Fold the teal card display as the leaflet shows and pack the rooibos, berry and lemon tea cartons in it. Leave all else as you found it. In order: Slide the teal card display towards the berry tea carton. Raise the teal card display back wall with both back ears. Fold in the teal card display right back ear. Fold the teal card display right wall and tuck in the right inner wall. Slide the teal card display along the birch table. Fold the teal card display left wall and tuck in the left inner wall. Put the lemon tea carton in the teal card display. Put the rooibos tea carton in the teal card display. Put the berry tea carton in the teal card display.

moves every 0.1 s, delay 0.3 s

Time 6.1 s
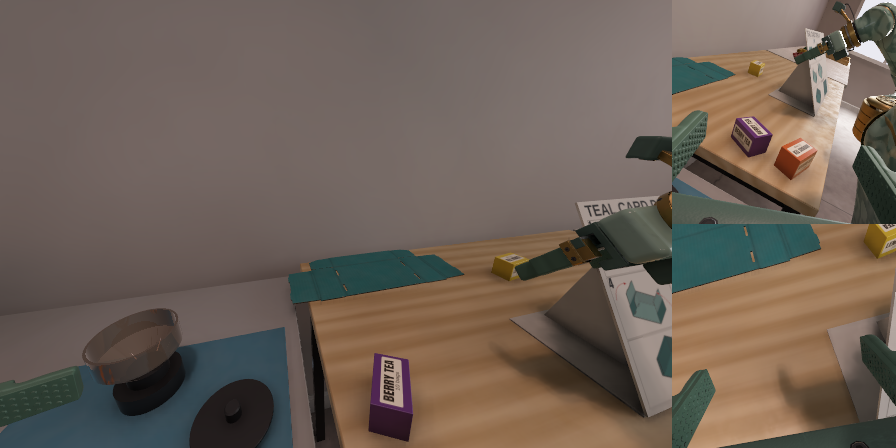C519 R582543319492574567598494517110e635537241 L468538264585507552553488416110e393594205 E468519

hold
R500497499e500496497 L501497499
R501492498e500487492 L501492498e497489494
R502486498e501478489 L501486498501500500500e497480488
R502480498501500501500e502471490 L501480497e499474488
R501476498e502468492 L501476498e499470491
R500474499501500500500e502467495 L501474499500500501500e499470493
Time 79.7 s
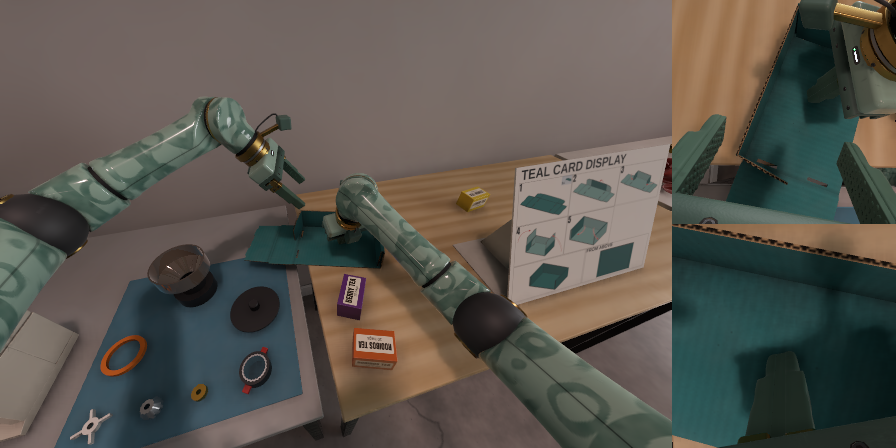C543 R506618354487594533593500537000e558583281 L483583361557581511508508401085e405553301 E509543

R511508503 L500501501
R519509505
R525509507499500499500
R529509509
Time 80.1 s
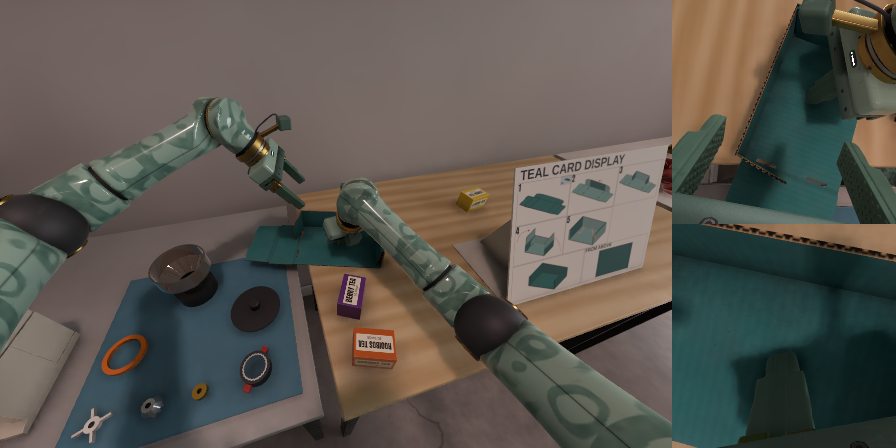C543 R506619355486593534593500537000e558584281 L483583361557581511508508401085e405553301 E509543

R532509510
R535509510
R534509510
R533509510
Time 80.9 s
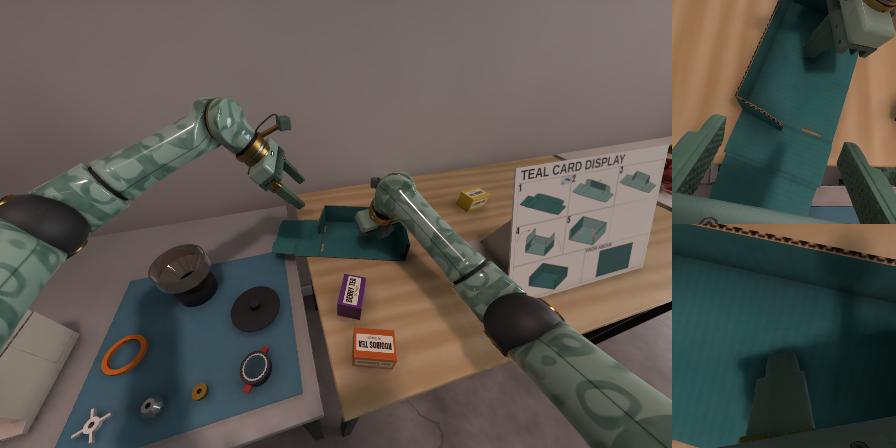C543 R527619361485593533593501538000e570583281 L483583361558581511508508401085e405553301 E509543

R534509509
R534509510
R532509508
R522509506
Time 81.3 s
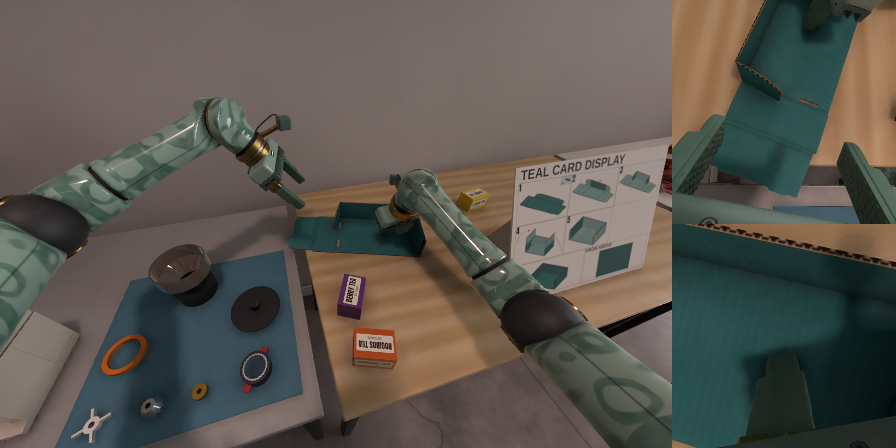C543 R539619365485593533593502538000e576581282 L483583361558581511508508401085e405553301 E509543

R511509503
hold
hold
hold
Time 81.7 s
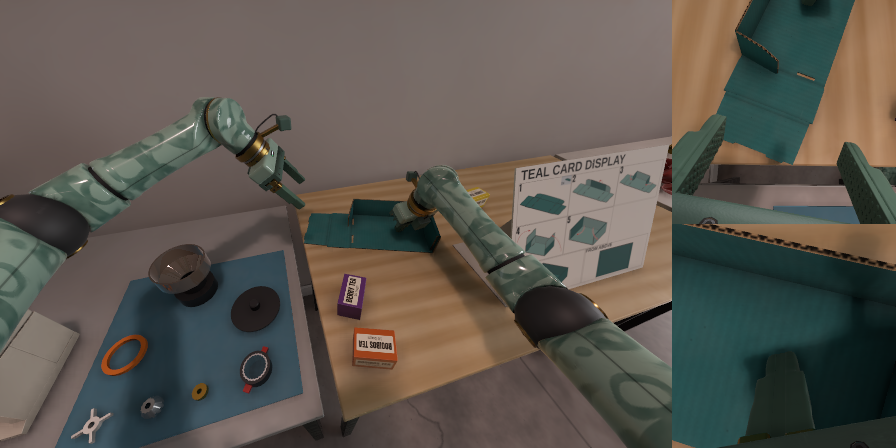C543 R550619368485593534593501537000e580579282 L483583361557581511508508401085e405553301 E509543

L502500500500500499500
L506498500501502497500
L512497500502503495500
L518495499504505493500
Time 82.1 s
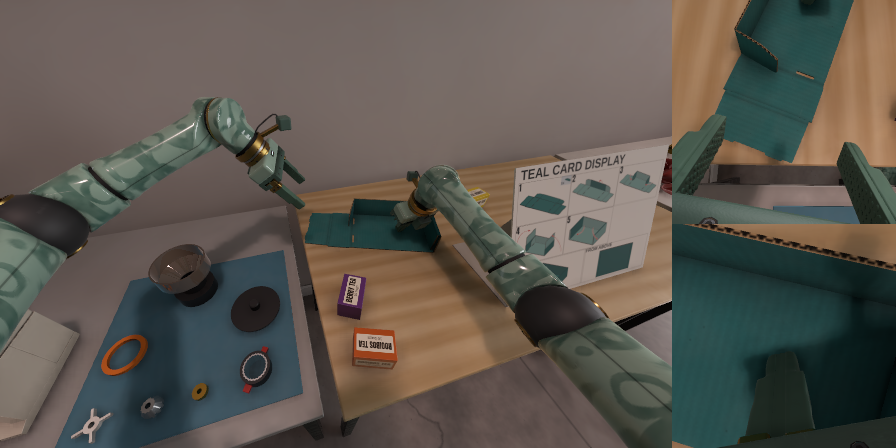C543 R550619368485593534593501537000e580579282 L483583361557581511508508401085e405553301 E509543

L523491497505506491500e501503500
L527488496506506488500e501502500
L531484495507507485500e502505500
L534480494508507482500e503507500
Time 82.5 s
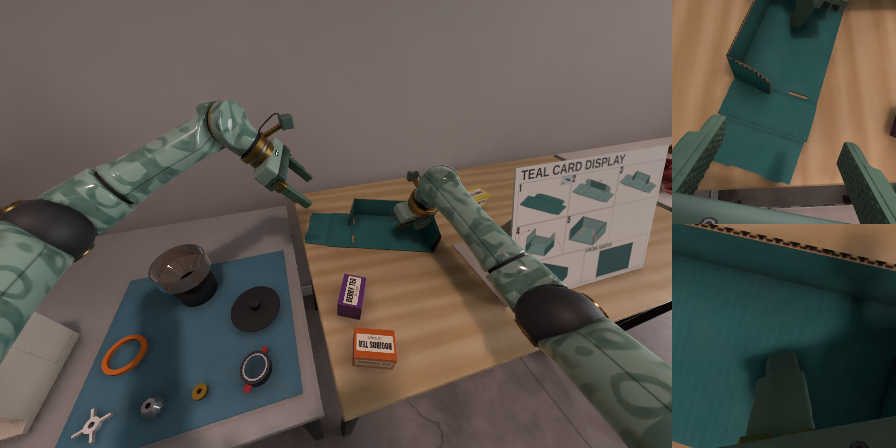C543 R550619368486593534593501537000e580579282 L489581360565575511503512401085e406555301 E509543

L535476494509506479500e502509499
L535470494509504477500e502509499
L533466494509502475500e503510499
L530463495508499474500e504511499
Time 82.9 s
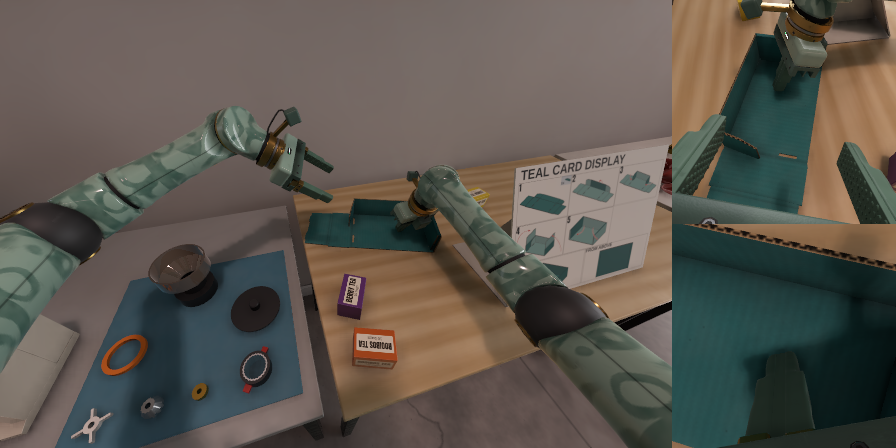C543 R550619368486593534593501537000e580579282 L503573357582555511497523403085e407557302 E509543

L525460498507496473500e504512499
L518459503505493473500e505513499
L510461509502489473500e505513498
L504465514499485474500e506514498
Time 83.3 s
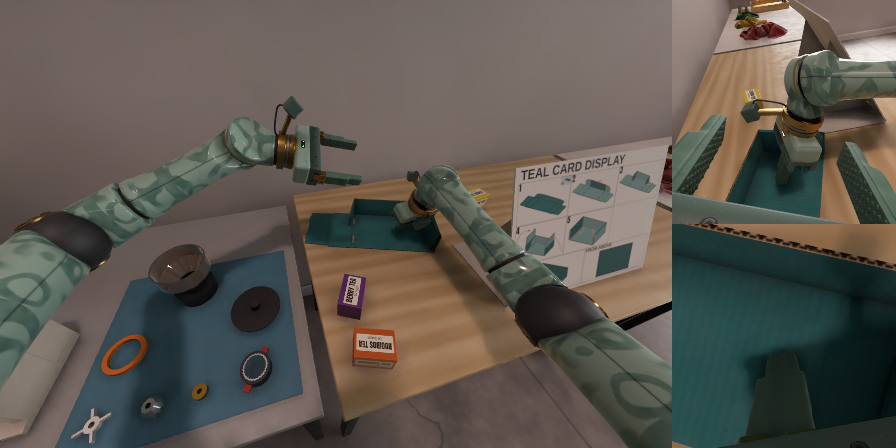C543 R550619368486593534593501537000e580579282 L515560355596525514505534406085e409560302 E509543

L497473520495482477500e506514498
L491482526491480479500e507513498
L486493531487478483500e507512499
L482504532484477486500e508512499
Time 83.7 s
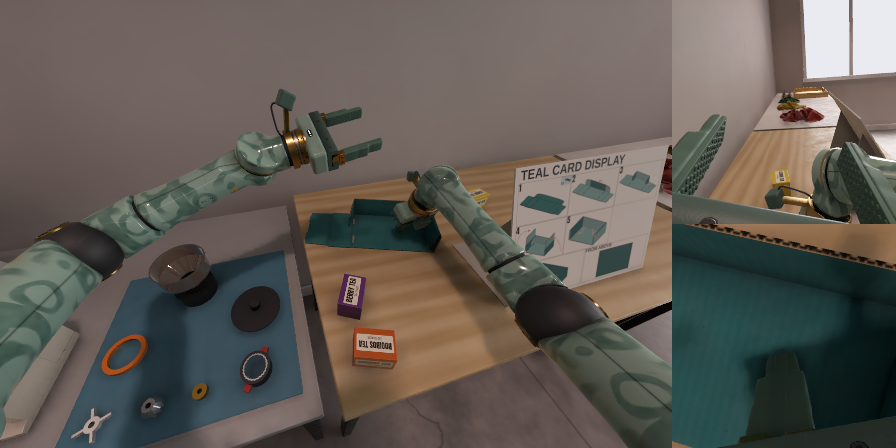C543 R550619368486593534593501537000e580579282 L520542358594486530533530411085e411565301 E509543

L480518532480476491500e508511499
L479527528478477494500e508509499
L480538524476479498500e508508500
L481543517476481501500e508507500
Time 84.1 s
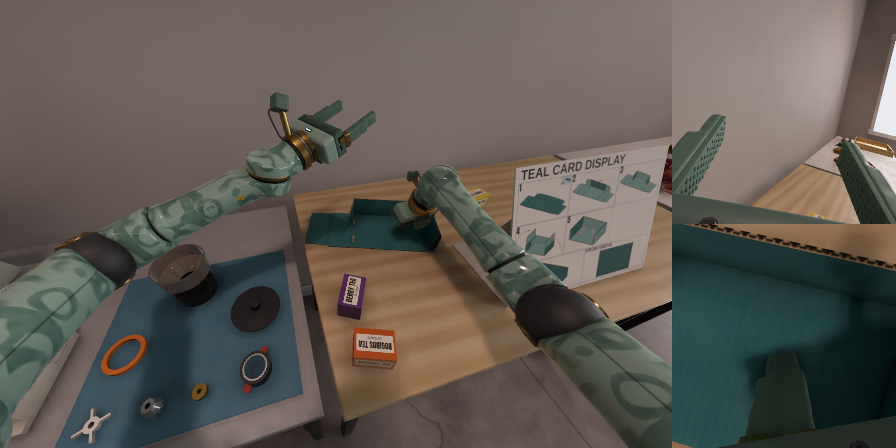C543 R550619368486593534593501537000e580579282 L514539370573472562565502424085e414570301 E509543

L483548509475482504500e508507500
L484550502475485507500e508506500
L486550496476488509500
L487547490477490510500
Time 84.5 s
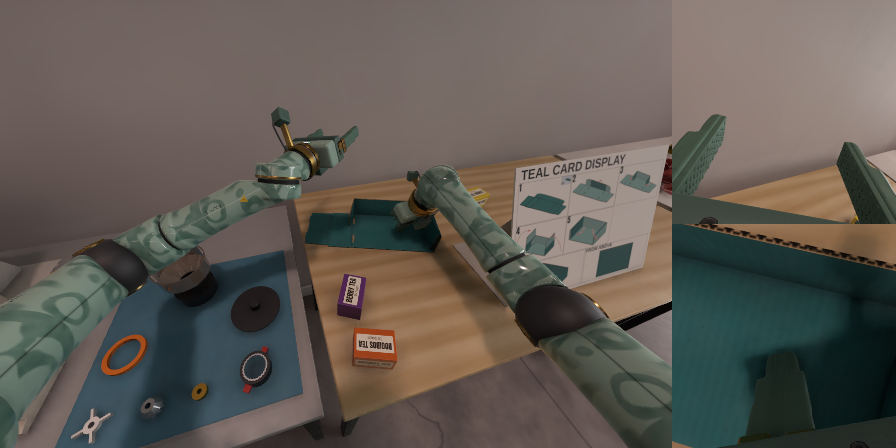C543 R550619368486593534593501537000e580579282 L504556380545500589587476456085e417573300 E509543

L489544486479492511500
L490539483481494512500
L492533483483496512500e507505500
L493528483484498511500e507505500
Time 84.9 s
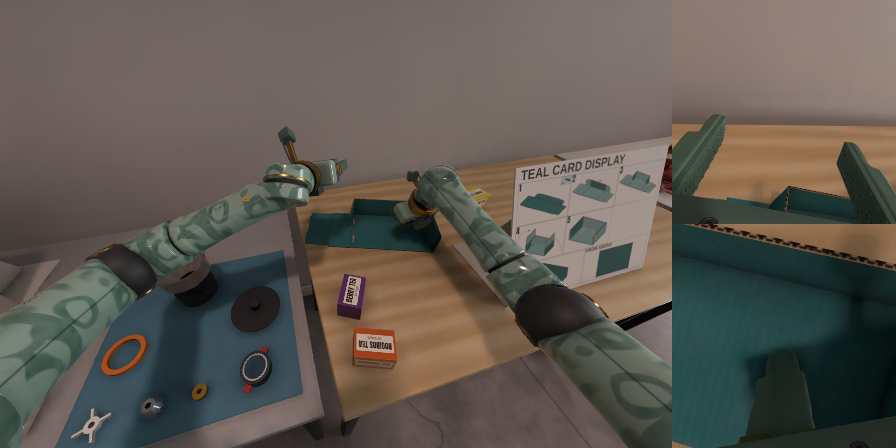C543 R550619368486593534593501537000e580579282 L498577377527537589596478480085e419576300 E509543

L494522484486499509500e505503500
L495518486489500508500e504502500
L496514489492501507500e503502500
L497510492494501506500e503502500
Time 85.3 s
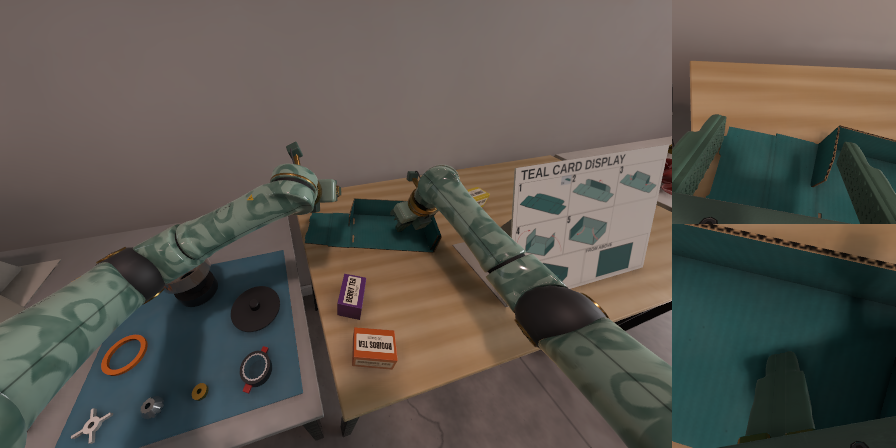C543 R550619368486593534593501537000e580579282 L494590369515560578599491488085e422578300 E509543

L498506495496500504500
L500503498
L501501500499500500500
hold
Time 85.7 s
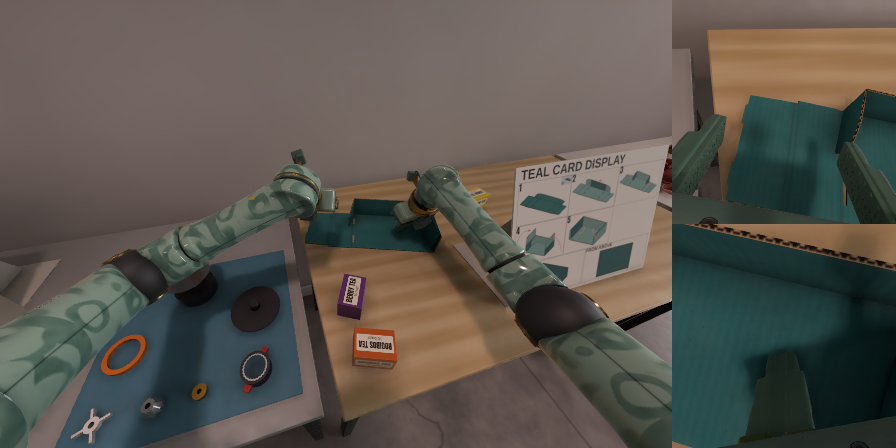C543 R550619368486593534593501537000e580579282 L492595365509569572599499488085e423579300 E509543

L500500501
hold
hold
L501501501
L502501502
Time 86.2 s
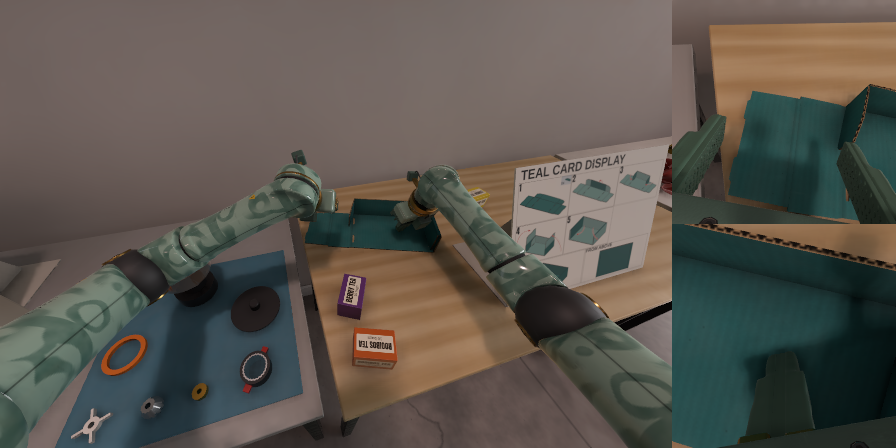C543 R550619368486593534593501537000e580579282 L491595364509571570599500488085e423579300 E509543

L502501502
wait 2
L497513507500499498491
L493525513499499496481
L491529515499499495500
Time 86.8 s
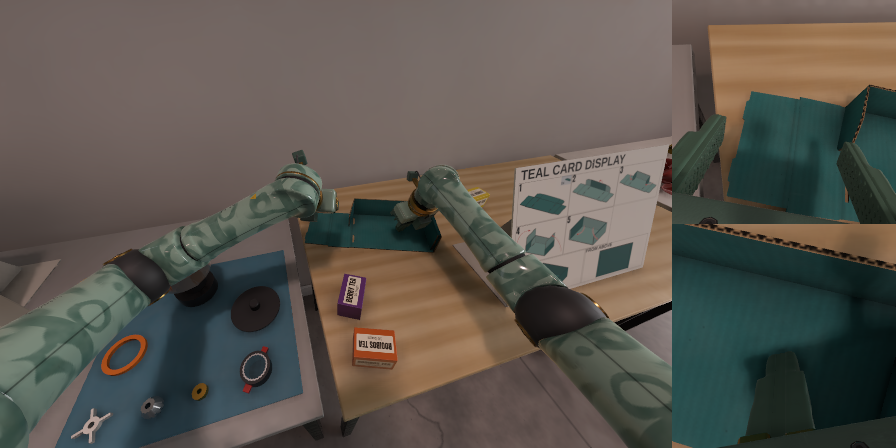C543 R550619368486593534593501537000e580579282 L492596364509571570599500488085e424579300 E509543

L492529515500499495495
L494527512500499496500
L496525509500499497500
L499520506500500498500
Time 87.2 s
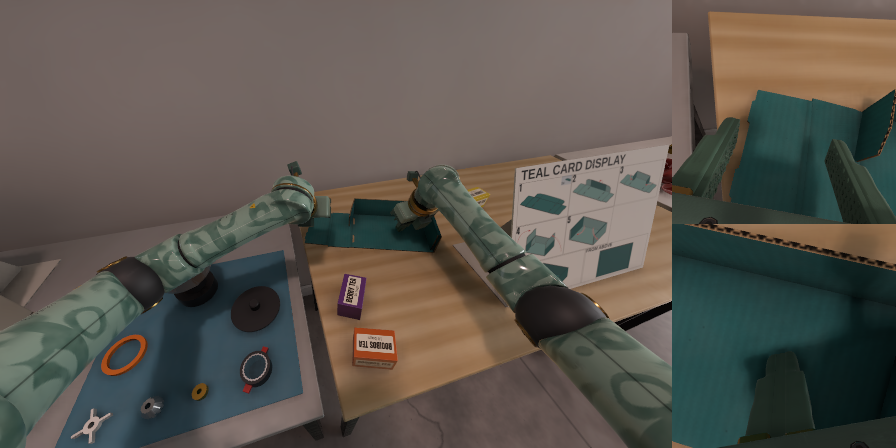C543 R550619368486593534593501537000e580579282 L489606369512571570599494490061e421581298 E509543

L501517502
L502514500
L502511500
L502509501
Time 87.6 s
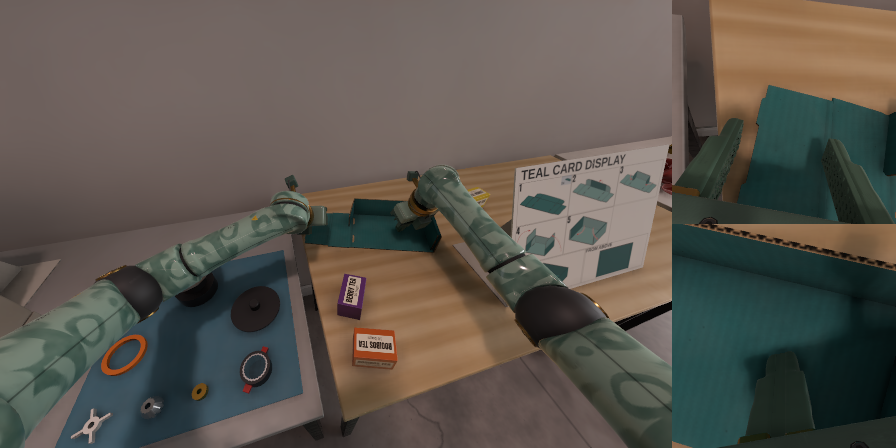C543 R550619368486593534593501537000e580579282 L487615372514570570599490491061e420584295 E509543

L502507501
hold
hold
L505504500
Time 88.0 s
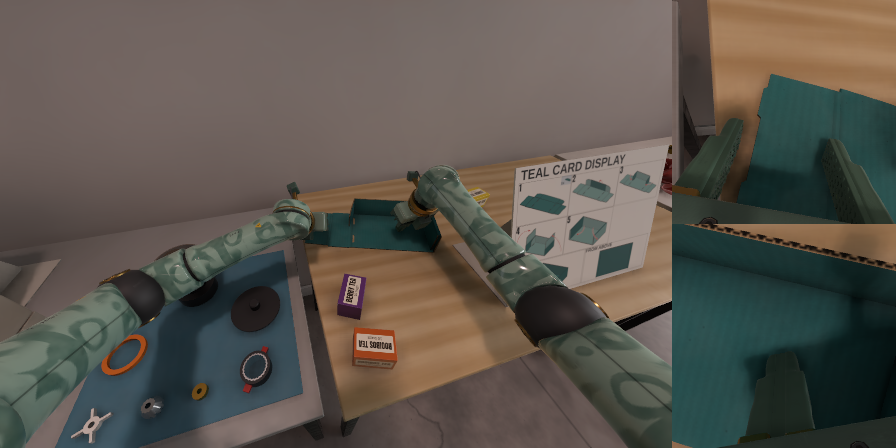C543 R550619369486593534593501537000e580579282 L488619372514570570599490491061e420586295 E509543

L508502500
L511502500
L512501500
L508500500
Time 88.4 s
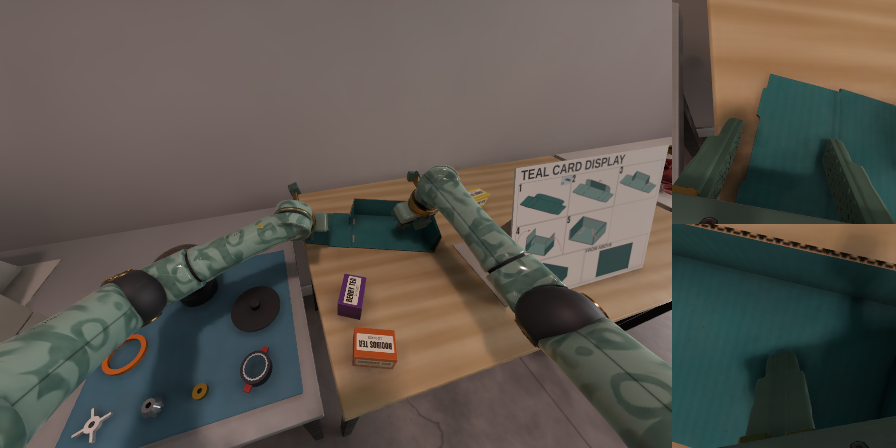C543 R550619368486593534593500537000e580579282 L488619372513570570599491491062e421586295 E509543

L505498500
L504494500
L505490500
L507486500
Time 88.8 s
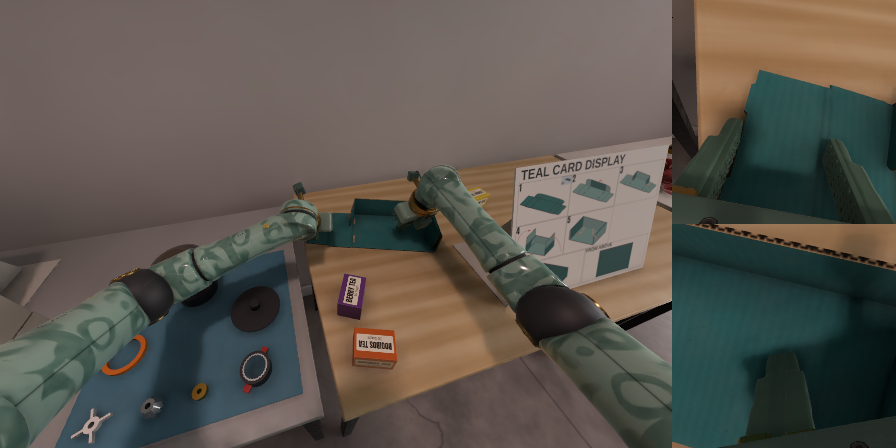C543 R551619368486593534593500537000e580579282 L491619372513570570599491491062e423586295 E509543

L509484499
L513484499
L516485499
L519486498
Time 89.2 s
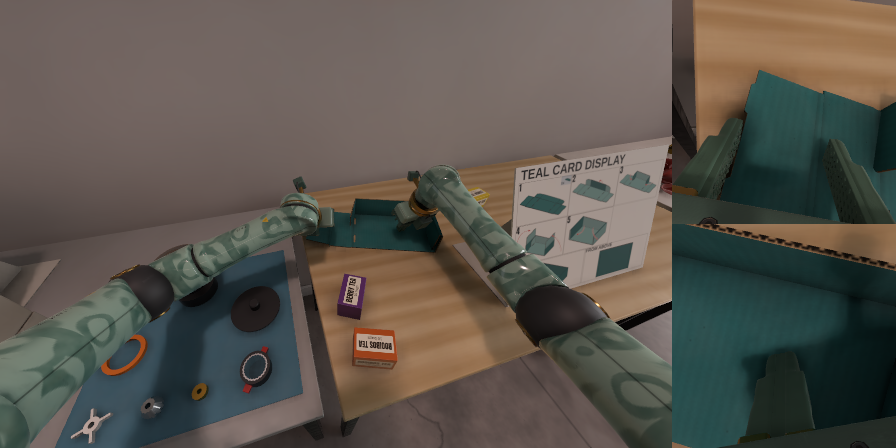C543 R551619368487593534593500537000e580578282 L492615372513570570599491491062e424585296 E509543

L516489499499501498473
L498495504
L476501510499500497460
L464506513500500498476
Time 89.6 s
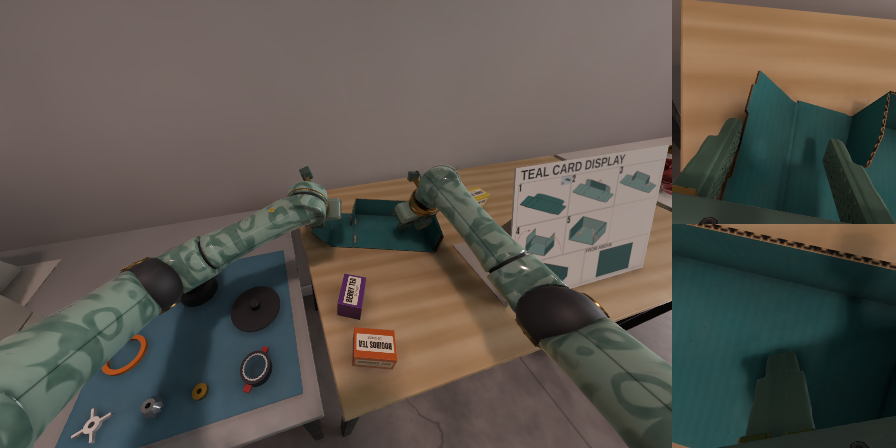C543 R551619368487593534593500537000e580578282 L497607372512570570599491491062e428583299 E509543

L462507510500500500478
L470512507500500501500
L479518505
L489523503500500502500
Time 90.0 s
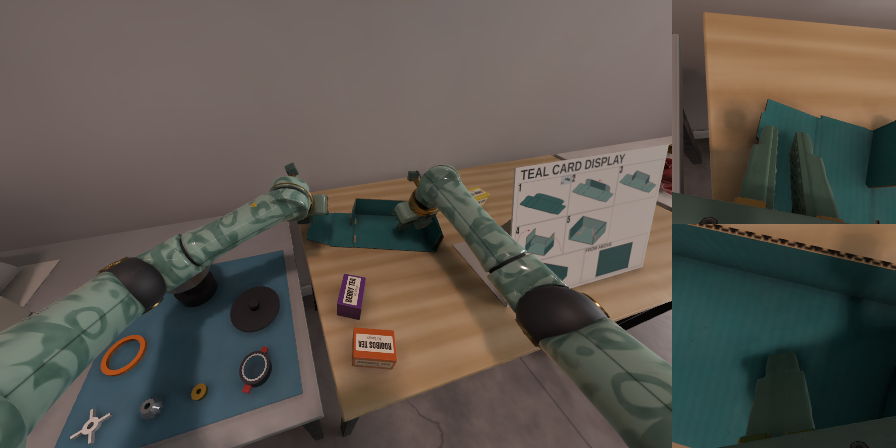C543 R551619368487593534593500537000e580578282 L486608375514570570599489491000e421581298 E509543

L497524502
L507516500
L513505499
L513494499500500497500
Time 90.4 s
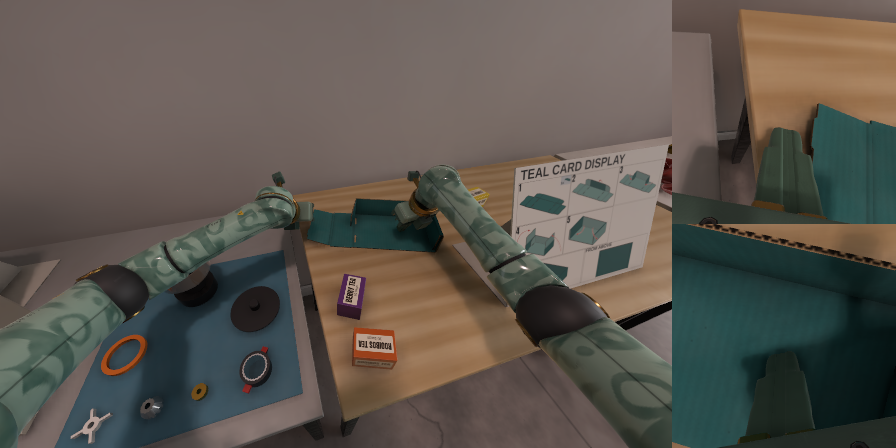C543 R551619368487593534593500537000e580578282 L478617377513571570599491491000e415582295 E509543

L511487500500500493500
L512484500499500490500
L515484500499501489500
L519484499499501489500
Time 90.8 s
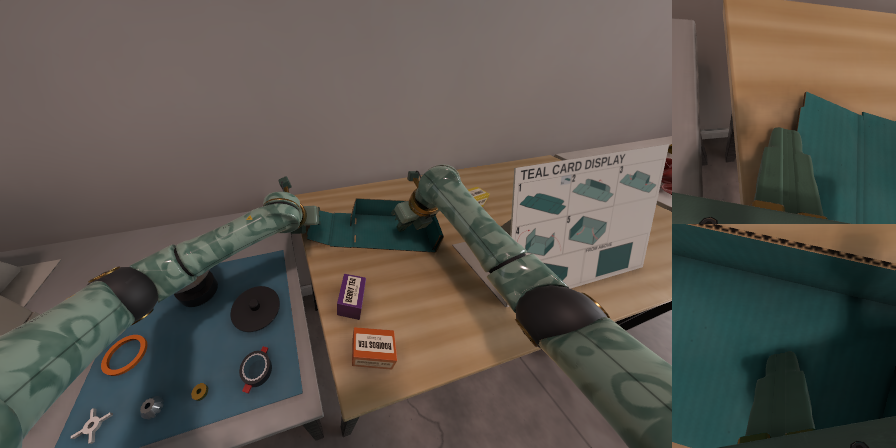C543 R551619368487593534593500537000e580578282 L483617376515570570599488491000e417584295 E509543

L521485499499500490500
L523485498499500491500
L523484498499501492520
L522486499499501493500
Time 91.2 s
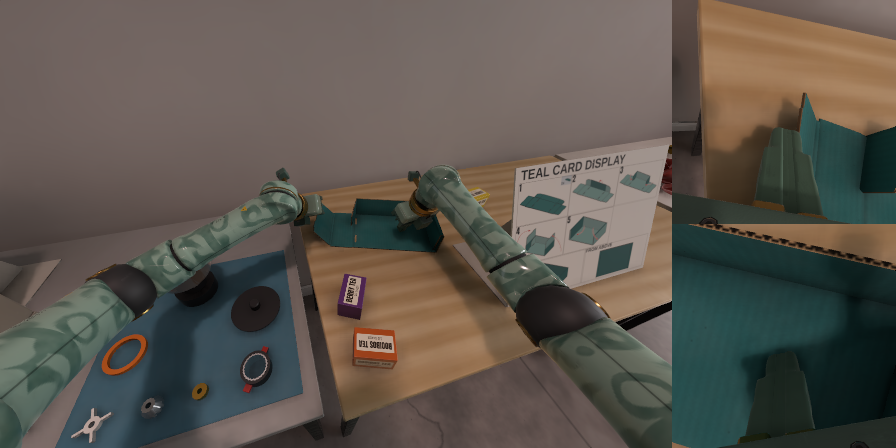C543 R551619368487593534593500537000e580578282 L489609376526568569596473491000e417583295 E509543

L519490499499500493540
L516496499499500492530
L515501500498501491533
L514506500497502491500
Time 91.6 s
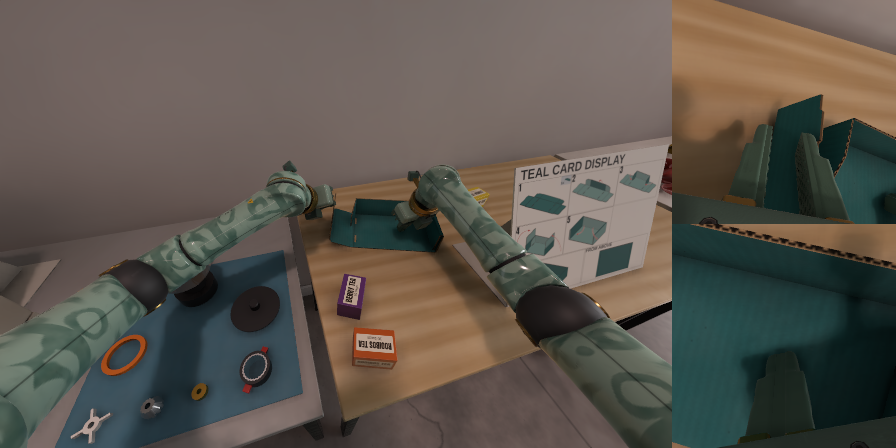C543 R551619368487593534593500537000e580578282 L497603375533566568593463491020e422582297 E509543

L515509500496502492503
L518510499496502493500
L519508499497502495486
L520506499498502499500
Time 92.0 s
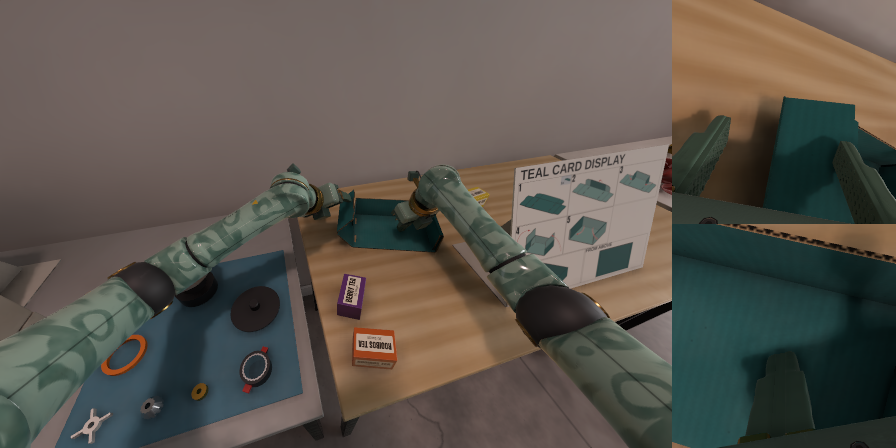C543 R551619368487593534593500537000e580578282 L503603375541563566587451492078e424584297 E509543

L520503499498501503477
L518499499499501507500
L514497499500501510489
L511499499500500512500
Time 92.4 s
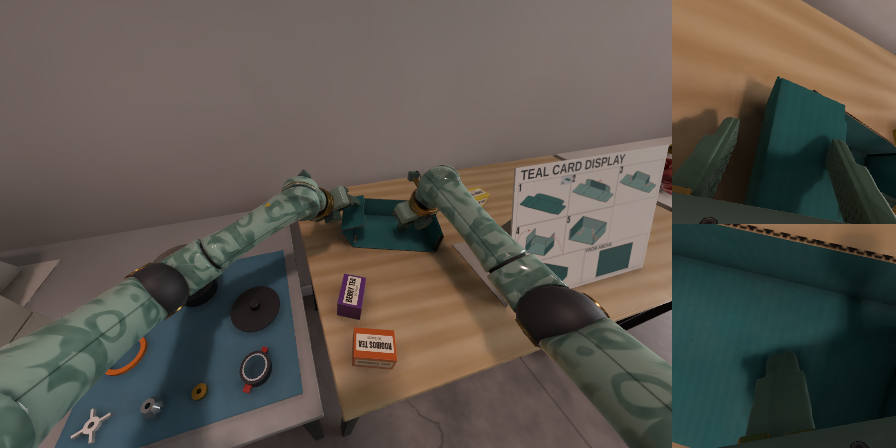C543 R551619368487593534593500537000e580578282 L513606374547563561583445492052e429585298 E509543

L508499500500500512500
L505500500500500508500e513497502
hold
L500501501
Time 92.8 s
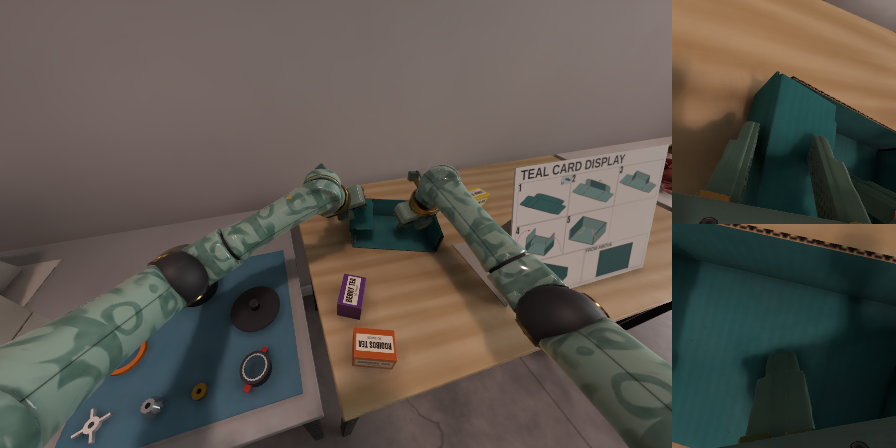C543 R551619368487593534593500537000e580578282 L518605373539569561590456492038e438581301 E509543

hold
L500502501500500501496
L501508503499501506500
L502513505497501512500
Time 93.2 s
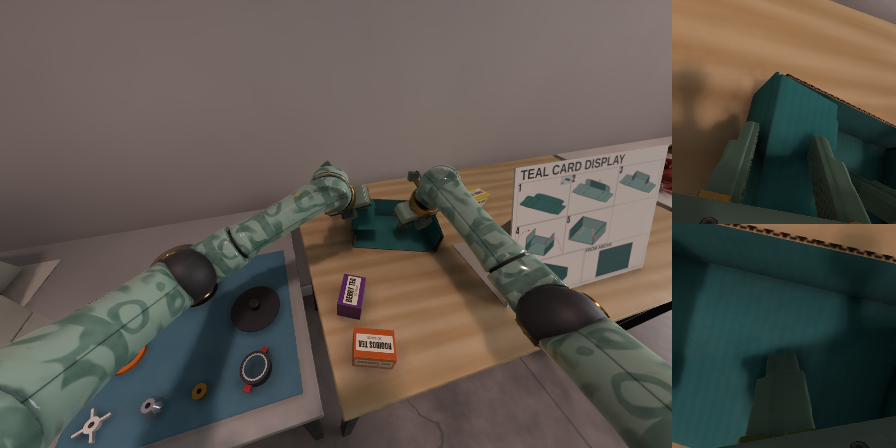C543 R551619368487593534593500537000e580578282 L519605373534571561592463491038e441581302 E509543

L503516507495501514500
L502517507495501514500
L501516505497501514500
L500515502500500514500
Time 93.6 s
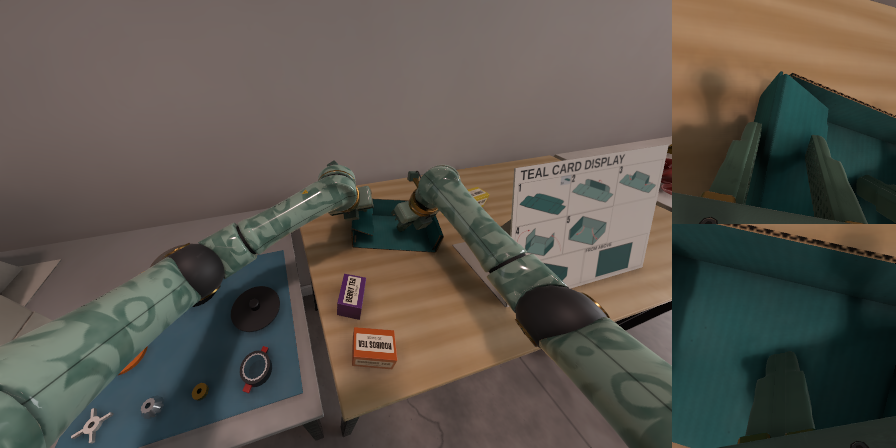C543 R551619369487593534593500537000e580578282 L520608375526576559596474491035e445579303 E509543

L500512501501500512500
L500508501501500509495
L499504501500500505500
L498502501500500502487
